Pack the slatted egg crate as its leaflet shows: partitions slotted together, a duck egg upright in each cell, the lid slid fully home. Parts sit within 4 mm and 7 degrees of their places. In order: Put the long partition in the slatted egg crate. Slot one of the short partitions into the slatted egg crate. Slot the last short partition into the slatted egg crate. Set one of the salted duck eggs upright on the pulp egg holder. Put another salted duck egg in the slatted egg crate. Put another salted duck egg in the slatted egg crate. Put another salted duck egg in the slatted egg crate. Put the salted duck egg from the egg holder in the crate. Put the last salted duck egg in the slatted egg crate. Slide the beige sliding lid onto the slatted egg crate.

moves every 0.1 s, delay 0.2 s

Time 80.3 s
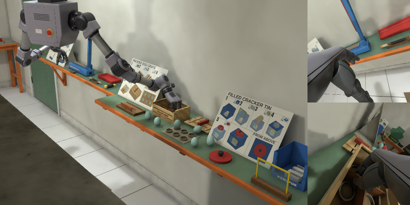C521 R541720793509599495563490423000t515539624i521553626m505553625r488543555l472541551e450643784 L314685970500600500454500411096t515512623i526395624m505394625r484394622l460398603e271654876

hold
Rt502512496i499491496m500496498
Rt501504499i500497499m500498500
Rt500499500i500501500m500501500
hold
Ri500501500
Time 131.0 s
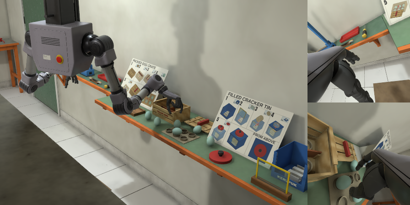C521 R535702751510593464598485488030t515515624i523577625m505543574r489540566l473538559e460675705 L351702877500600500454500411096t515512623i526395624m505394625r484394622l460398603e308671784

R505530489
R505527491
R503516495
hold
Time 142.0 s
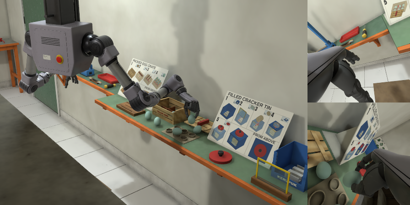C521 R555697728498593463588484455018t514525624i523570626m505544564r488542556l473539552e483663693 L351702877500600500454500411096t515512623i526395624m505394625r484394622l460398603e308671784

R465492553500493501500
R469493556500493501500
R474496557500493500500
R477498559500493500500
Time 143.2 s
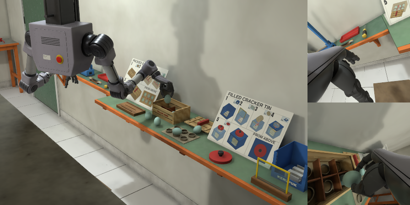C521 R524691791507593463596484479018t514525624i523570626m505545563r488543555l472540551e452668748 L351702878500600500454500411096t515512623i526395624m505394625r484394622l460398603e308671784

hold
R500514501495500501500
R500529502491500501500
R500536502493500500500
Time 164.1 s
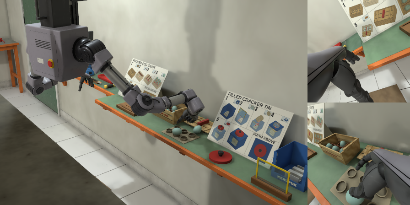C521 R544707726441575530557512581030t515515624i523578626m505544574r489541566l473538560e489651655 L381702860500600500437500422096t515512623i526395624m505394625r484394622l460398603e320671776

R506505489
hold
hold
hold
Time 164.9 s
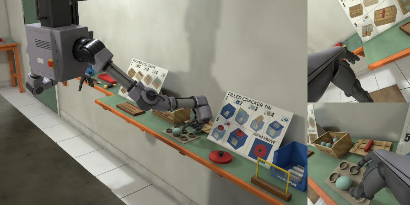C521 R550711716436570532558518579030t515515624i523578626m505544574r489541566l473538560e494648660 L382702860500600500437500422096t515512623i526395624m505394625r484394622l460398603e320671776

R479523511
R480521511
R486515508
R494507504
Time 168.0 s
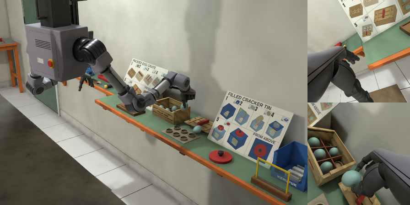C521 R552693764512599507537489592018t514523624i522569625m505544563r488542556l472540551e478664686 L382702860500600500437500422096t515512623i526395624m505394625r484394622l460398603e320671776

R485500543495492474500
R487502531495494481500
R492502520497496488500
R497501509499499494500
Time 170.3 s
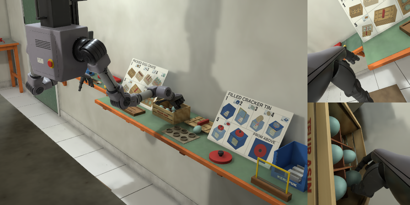C521 R546714787555583501518486597018t514523624i522569625m505545563r488543556l472540551e457668710 L381702860500600500437500422096t515512623i526395624m505394625r484394622l460398603e320671776

R500500500
Rt504513497
Rt503510498i499491498
Rt501503499i500497499
R500500500t499500500i500501500
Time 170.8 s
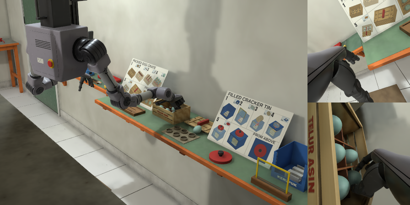C521 R547715788555583502518486597018t515523625i522569625m505545563r488543556l472540551e457668711 L381702860500600500437500422096t515512623i526395624m505394625r484394622l460398603e320671776

Rt499499500
hold
Rt500499500i500501500
Rt500498500i500502500
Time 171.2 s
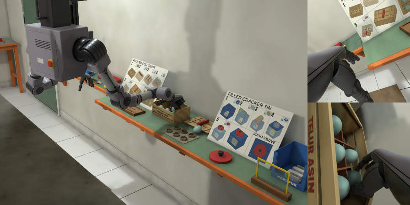C521 R547715788555583502518486597021t515522625i523570626m505545563r488543556l472540551e457668711 L381702860500600500437500422096t515512623i526395624m505394625r484394622l460398603e320671776

Rt500498500i500502500
R500498500m500499503r500499502l500499502
R500486500m500499506r500499505l500499504
R500471500r500499505l501498505
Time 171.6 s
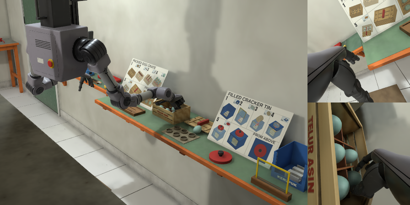C521 R547715788555583502518486597023t515520625i523572626m505545563r488543556l472540551e457667711 L381702860500600500437500422096t515512623i526395624m505394625r484394622l460398603e320671776

R501458498500502501500m500500506r500499506l500499505
R502452493499507502500m500500506r500499505l500499504
R503460478498518505500t500501500r500499504l500500503
R502473463498528507500
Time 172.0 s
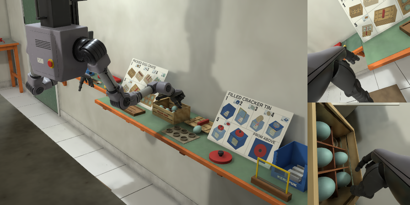C521 R547706787555583501518486597023t515520625i523573626m505544568r488541561l473538556e457668710 L381702860500600500437500422096t515512623i526395624m505394625r484394622l460398603e320671776

R500483450497533508500m500500501l500500501
R499489443497534509500r500500501
R499494440497533508500
R498497438496533508500
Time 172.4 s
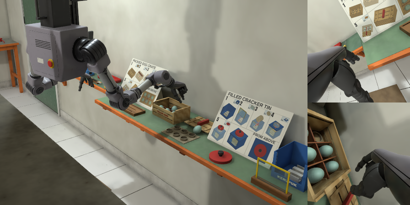C521 R547690772543588481554492584023t515520625i523573626m505544574r489540565l473538559e456669709 L381702860500600500437500422096t515512623i526395624m505394625r484394622l460398603e320671776

R497500437496531508500
R497500435497531508500
R497500434497531508500
R497500435497531508500
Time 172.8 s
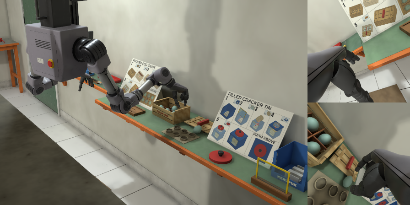C521 R544689744518591463587503550023t515520625i523573626m505543574r489540566l473538559e459671699 L381702860500600500437500422096t515512623i526395624m505394625r484394622l460398603e320671776

R496502435496530508500
R495505435496529508500
R492511436497526507500
R490516438498522506500
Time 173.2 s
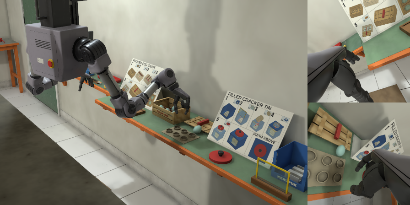C521 R541689716489590458599515506023t515520625i523573626m505543574r489540566l473538559e467671683 L381702860500600500437500422096t515512623i526395624m505394625r484394622l460398603e320671776

R487523441498518505500
R484528443498515504500
R483531447499512504500
R482534447499511504500
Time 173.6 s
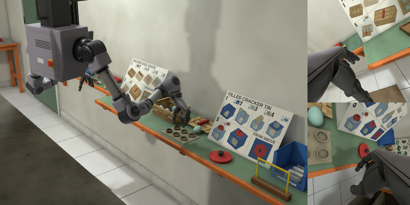C521 R536696689467587463593523473023t515520625i523573626m505543574r489540566l473538559e472666657 L382702860500600500437500422096t515512623i526395624m505394625r484394622l460398603e320671776

R482534448499511503500
R482533449500511502500
R483532450500510502500
R483531451499510503500
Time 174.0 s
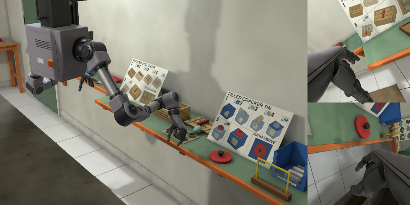C521 R527711666457584468586528456023t515520625i523573626m505543574r489540566l473538559e470655632 L381702860500600500437500422096t515512623i526395624m505394625r484394622l460398603e320671776

R487525462500508502500
R491518473500505501500
R495509486
R498502496500501500500
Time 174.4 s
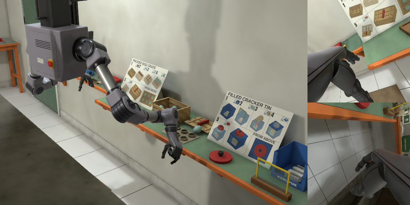C521 R520724646449582475577530444023t515520625i523573626m505543574r489540566l473538559e469644619 L381702860500600500437500422096t515512623i526395624m505394625r484394622l460398603e320671776

hold
hold
hold
R500500500
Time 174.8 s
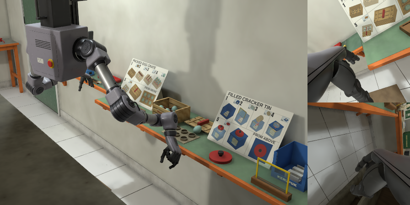C521 R518726642448582476576531442023t515520625i523573626m505543574r489540566l473538559e468643618 L382702860500600500437500422096t515512623i526395624m505394625r484394622l460398603e320671776

R500498500 L500498500
R500493500e500494500 L500493500e500493500
R501486500e499488501 L500486500e500485500
R500480500e500480500 L500480500e500480500
R500475500e503473497 L500475500e499479502
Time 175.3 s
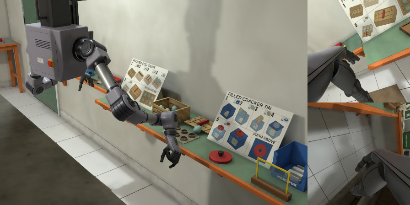C521 R518725642448582476576531442023t515520625i523573626m505543574r489540566l473538559e468641618 L381701860500600500437500422096t515512623i526395624m505394625r484394622l460398603e320670776

R500475499e503473497 L500475500e499478502
R500477500e502476499 L500477500e500479501
R500479500e500480500 L500480500e500480500
R500480500e500480500 L500480500e500480500
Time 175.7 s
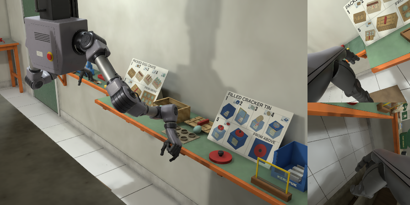C521 R519715642449582476576530442023t515520625i523573626m505543574r489540566l473538559e469631617 L382691860500600500437500422096t515512623i526395624m505394625r484394622l460398603e320661777

R500480500e499481501 L500480500e500480500
R500480500e499481501 L500480500e500480500
R500480500e499480500 L500480500e500479500
R500482500e498483501 L500482500e501480499
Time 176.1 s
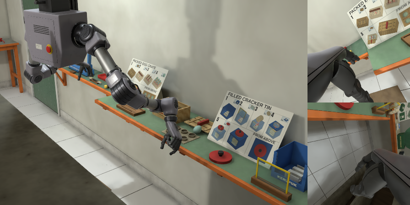C521 R518706642448582476576531442023t515520625i523573626m505543574r489540566l473538559e470621617 L381681860500600500437500422096t515512623i526395624m505394625r484394622l460398603e319652777

R500486500e494490504 L500487500e502481498
L500494500
hold
hold
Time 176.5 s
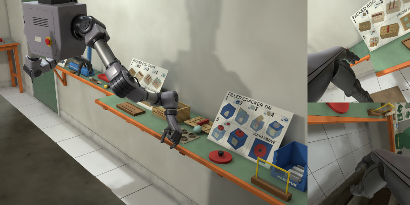C521 R519698642448582476576531442023t515520625i523573626m505543574r489540566l473538559e468614618 L381674860500600500437500422096t515512623i526395624m505394625r484394622l460398603e320643777

R500498500
hold
L500499500
B504501501
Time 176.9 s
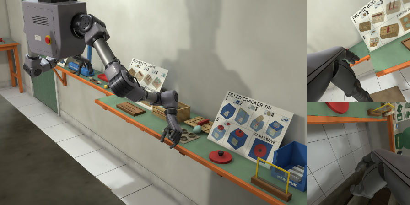C521 R518698642448582476576531442023t515520625i523573626m505543574r489540566l473538559e468614618 L381674860500600500437500422096t515512623i526395624m505394625r484394622l460398603e320642776

B511503502
B521506504
B530509506
B538511508
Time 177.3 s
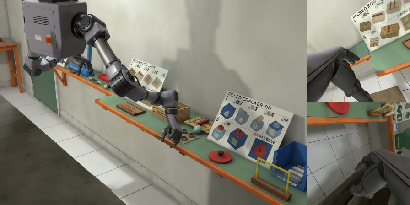C521 R519697644448582476576531443023t515520625i523573626m505543574r489540566l473538559e469614620 L382674861500600500437500422096t515512623i526395624m505394625r484394622l460398603e321642778

B545513509
B551515510
B556516511
B561518512
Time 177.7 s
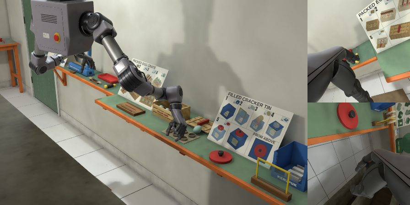C521 R527697663449582474577531444023t515520625i523573626m505543574r489540566l473538559e478614638 L385674877500600500439500421096t515512623i526395624m505394625r484394622l460398603e325642792

B564519512
B566519512
B564518512
R500500498 B562518513
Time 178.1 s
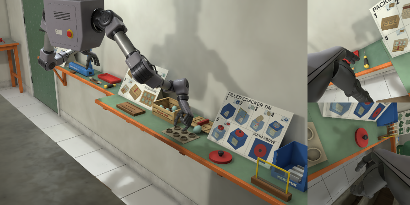C521 R537697689450582473579531447023t515520625i523573626m505543574r489540566l473538559e490614667 L388674899500600500442500419096t515512623i526395624m505394625r484394622l460398603e333642816

B561518512
B557517511
B552515510
B544513509
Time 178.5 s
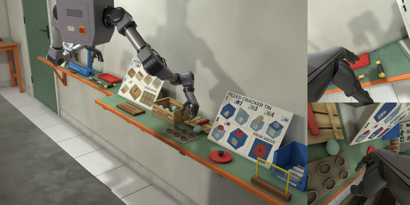C521 R551697727451582471581531450023t515520625i523573626m505543574r489540566l473538559e503614698 L393673930500600500445500416096t515512623i526395624m505394625r484394622l460398603e340642841

B538511508
B529508506
B522506504
B512503502
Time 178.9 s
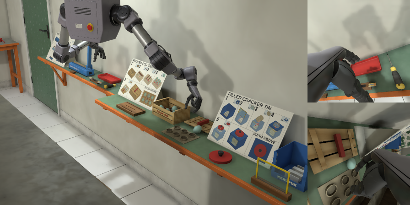C521 R558697752452582469583531453023t515520625i523573626m505543574r489540566l473538559e511614721 L394673950500600500447500415096t515512623i526395624m505394625r484394622l460398603e344642859

hold
hold
hold
hold
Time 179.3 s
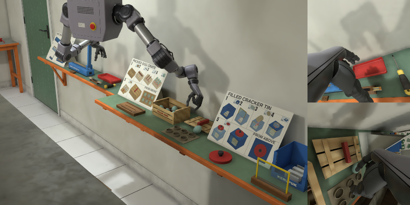C521 R560697759452582469583531453023t515520625i523573626m505543574r489540566l473538559e514614728 L395673956500600500448500415096t515512623i526395624m505394625r484394622l460398603e345642865

hold
hold
R506505489495506496500t500497500i500502500
R513511478490514492500t500495500i500505500
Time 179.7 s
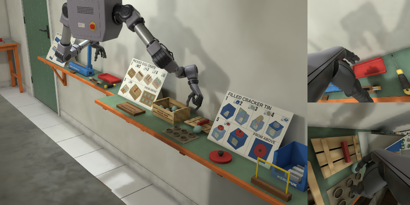C521 R560697758452582469583531453023t515520625i523573626m505543574r489540566l473538559e514614728 L395673956500600500448500415096t515512623i526395624m505394625r484394622l460398603e345642865

R518516468487520488500
R521519462484523486500
R518517466485521488500
R513512476488515491500
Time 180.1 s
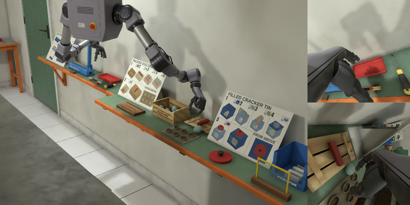C521 R565702750455583467575515436028t515517625i523577626m505543574r489540566l473538559e511621733 L395673956500600500448500414096t515512623i526395624m505394625r484394622l460398603e345642865

R507506487493507494500
hold
R500501499499500499500
R500500500
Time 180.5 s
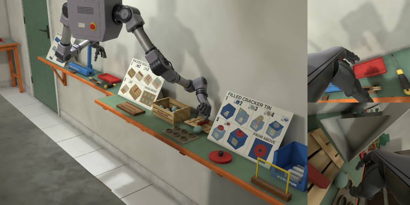C521 R571707739458583464558495419030t515516625i523578626m505543574r489540566l473538559e510630745 L395673956500600500448500414096t515512623i526395624m505394625r484394622l460398603e345642865

R500502500
R499515499498499500500
R498529499497499501500
R497533500497499501500
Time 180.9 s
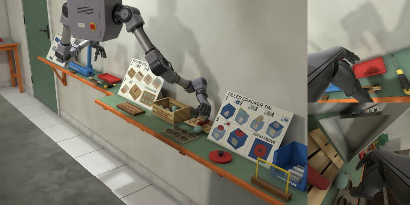C521 R571707738458583463558493419030t515516625i523578626m505543574r489540566l473538559e510630745 L395673956500600500448500415096t515512623i526395624m505394625r484394622l460398603e345642865

R498528499
R499516499
R500505500
R500501500
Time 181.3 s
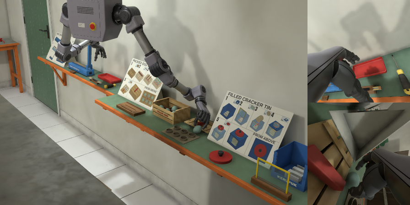C521 R571718738457581460559491420030t515516625i523578626m505543574r489540566l473538559e509636760 L395673956500600500448500414096t515512623i526395624m505394625r484394622l460398603e345642865

hold
Rt501504500i500498500
Rt501507500i500495500
hold
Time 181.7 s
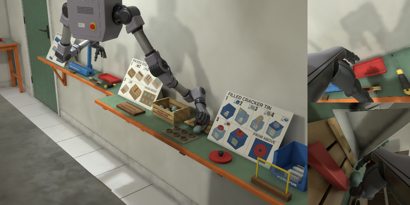C521 R570721738458581459559491420030t515516625i523578626m505543574r489540566l473538559e510637762 L395673956500600500448500415096t515512623i526395624m505394625r484394622l460398603e345642865

Rt500505500i500495500
Rt500504500i500495500
Rt500504500i500495500
Rt500501500i500499500
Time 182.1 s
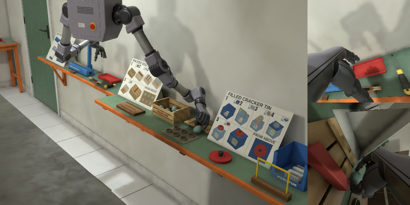C521 R570721738458581459559491420020t515523625i523572626m505543574r489540566l473538559e509637762 L395673956500600500448500415096t515512623i526395624m505394625r484394622l460398603e345642865

Rt500505499i500495499m500500499r500500499l500500499
Rt500509498i499491498m500500497r500500497l500500497
Rt501512497i499488497
R500498500i499489497m500500497r500500497
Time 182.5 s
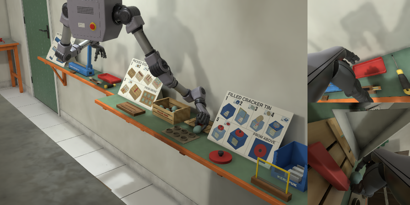C521 R570721738458581459559491420019t515523625i523571626m505543574r489540566l473538559e509637762 L395673956500600500448500415096t515512623i526395624m505394625r484394622l460398603e345642865

R500487500t502512497i499487497m500500497r500500497l500500498
R499475500501500500500m500500497l500500498
R494469505504498498500i499488497m500500497r500500497l500500498
R486468511506496497500m500500497l500501498
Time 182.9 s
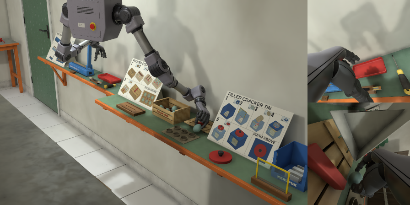C521 R570717738458581459560491420016t514525624i522569626m505544569r489540562l473538556e509636759 L395673956500600500448500415096t515512623i526395624m505394625r484394622l460398603e345642865

R479469516509495496500m500500497r500501497l500501498
R472471523512493494500
R466474529515491492500m500500497r500501498l500501498
R461477535518490492500
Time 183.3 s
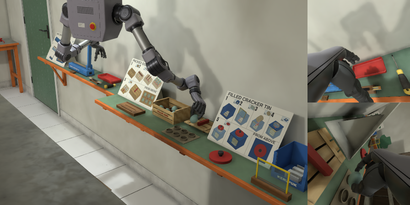C521 R564704744467588466565495424016t514525624i522569626m505544566r488541558l473539553e506627736 L395673956500600500448500415096t515512623i526395624m505394625r484394622l460398603e345642865

R461479540519489491500m500501498r500501498
R465484545520489490500
R468489548521488490500
R472494550521488490500
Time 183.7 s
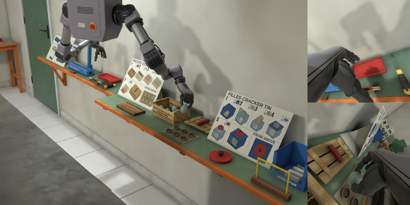C521 R548695760485598486576502436017t514525624i522569626m505544563r488542556l472539552e502612718 L395673956500600500448500415096t515512623i526395624m505394625r484394622l460398603e345642865

R475497553521487489500
R477500554521487488500
R478500554522487488500
R479501552522488488500
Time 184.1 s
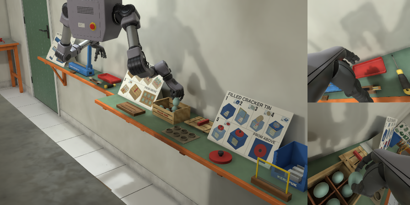C521 R537692783501599514588506453017t514525624i522569626m505545563r488542556l472539552e480621717 L395673956500600500448500414096t515512623i526395624m505394625r484394622l460398603e345642865

R480501550520488489500
R484501539516491491500t504512498r500501500l500501499
R489500528512493494500
R494500514507496497500
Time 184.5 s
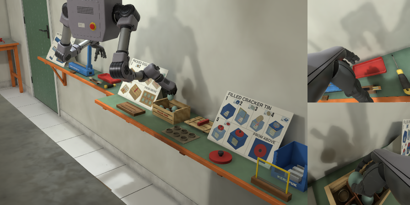C521 R529692806512590543595502470017t514525624i522569626m505545563r488542556l472539552e455631727 L395673956500600500448500414096t515512623i526395624m505394625r484394622l460398603e345642865

R499500505
R500500501
hold
hold
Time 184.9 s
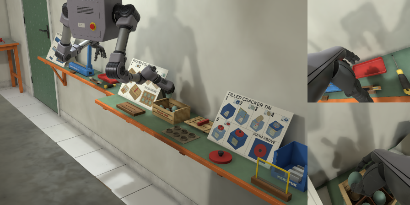C521 R527692812513585550597500474017t516525625i522569626m505545563r488543556l472540551e449632731 L395673956500600500448500414096t515512623i526395624m505394625r484394622l460398603e345642865

hold
R500500499
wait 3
R500514499500498500500
R500528498500496500500t501512497
